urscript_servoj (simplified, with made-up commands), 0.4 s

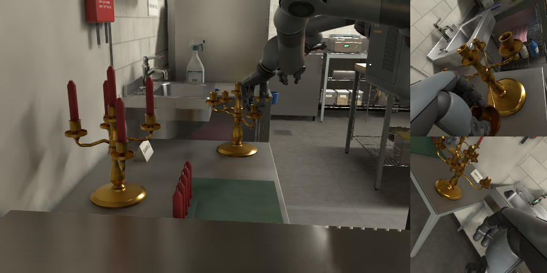R joints 97 142 -119 95 135 -59 -72, 266 -648 1026, 0 -1 -100, 91 42 -1, 38, tips 17 19 123, 26 74 125, 6 74 124, -13 40 66. L joints 101 23 -104 108 49 -42 83, 442 -208 1003, 0 0 -100, -66 75 0, 21, tips 17 -28 123, 25 -65 124, 6 -65 124, -13 -40 60. Torso joints 726. Base. Camera 510 1034 1280, 8 -95 -30, -100 -8 1
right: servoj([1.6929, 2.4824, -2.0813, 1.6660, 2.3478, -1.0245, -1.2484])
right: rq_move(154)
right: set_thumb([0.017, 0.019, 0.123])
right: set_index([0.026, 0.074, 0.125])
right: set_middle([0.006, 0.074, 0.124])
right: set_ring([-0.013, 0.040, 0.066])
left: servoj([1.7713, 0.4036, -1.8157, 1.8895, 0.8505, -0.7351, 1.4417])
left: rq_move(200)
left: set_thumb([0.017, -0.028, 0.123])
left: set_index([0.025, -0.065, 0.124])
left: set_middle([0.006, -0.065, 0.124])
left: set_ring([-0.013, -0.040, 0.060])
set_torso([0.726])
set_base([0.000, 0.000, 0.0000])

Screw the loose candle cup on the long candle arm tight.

right: servoj([1.6948, 2.4795, -2.0850, 1.6622, 2.3490, -1.0239, -1.2501])
right: set_thumb([0.016, 0.019, 0.123])
right: set_ring([-0.013, 0.041, 0.066])
left: servoj([1.8746, 0.4147, -1.9115, 1.8373, 1.0940, -0.3778, 0.9813])
left: rq_move(240)
left: set_thumb([0.018, -0.043, 0.119])
left: set_index([0.025, -0.059, 0.123])
left: set_middle([0.006, -0.059, 0.122])
left: set_ring([-0.013, -0.041, 0.058])
set_base([0.000, 0.000, -0.0005])
